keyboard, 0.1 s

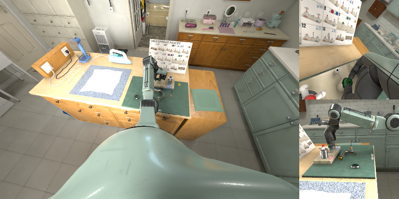R 94 677 677, -3 100 -2, 93 3 36, 8, tips 22 36 129, 24 73 130, 8 55 76, -13 52 68. Camera 762, 0 83 56, 100 0 0

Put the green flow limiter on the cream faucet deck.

> f3 x8
